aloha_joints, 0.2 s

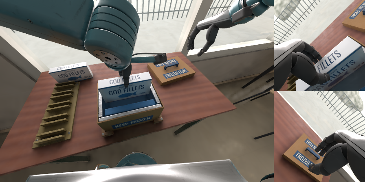R joints 124 64 -90 111 88 -73 31, 533 -271 257, 0 0 -100, 95 31 0, 37, tips 15 21 125, 22 73 126, 4 72 126. L joints 134 15 -100 122 83 -89 116, 433 25 203, -2 0 -100, -98 -19 2, 37, tips 14 -20 124, 20 -71 125, 3 -72 125. Torso joints 215. Base. Head -4 53. Camera 182 -5 459, 60 -4 -80, -6 -100 0
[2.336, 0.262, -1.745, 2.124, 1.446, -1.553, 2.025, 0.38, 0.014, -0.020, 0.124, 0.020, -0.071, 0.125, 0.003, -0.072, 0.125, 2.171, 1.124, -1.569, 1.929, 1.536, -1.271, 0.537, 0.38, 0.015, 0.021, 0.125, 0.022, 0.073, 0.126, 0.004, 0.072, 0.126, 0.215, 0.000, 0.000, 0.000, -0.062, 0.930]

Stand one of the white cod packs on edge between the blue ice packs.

[2.286, 0.240, -1.821, 2.156, 1.359, -1.512, 2.097, 0.23, 0.016, -0.051, 0.115, 0.020, -0.051, 0.120, 0.004, -0.061, 0.122, 2.172, 1.125, -1.568, 1.931, 1.537, -1.273, 0.537, 0.38, 0.015, 0.021, 0.125, 0.022, 0.073, 0.126, 0.004, 0.072, 0.126, 0.215, 0.000, 0.000, 0.000, -0.063, 0.927]
